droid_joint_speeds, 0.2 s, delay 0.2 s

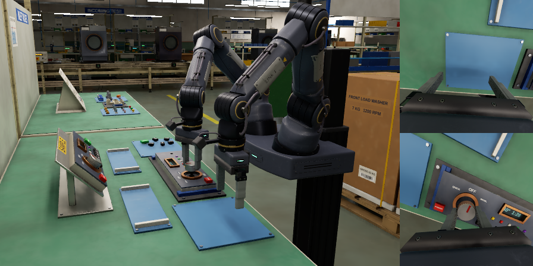R joints -34 61 9 81 -28 56 29, 440 118 898, 0 -1 -100, 49 -87 0, 43. L joints 26 28 -3 94 -22 50 -15, 439 436 920, 0 0 -100, 1 -100 0, 110. Torso joints 538. Base. Camera 795 1245 1302, -31 -92 -24, -95 32 1

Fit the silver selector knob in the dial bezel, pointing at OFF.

[0.00, 0.00, 0.00, 0.00, 0.00, 0.01, -0.02, 0.71, 0.00, 0.00, 0.00, 0.00, 0.00, 0.00, 0.00, 0.00, 0.000, 0.000, 0.000, 0.00]
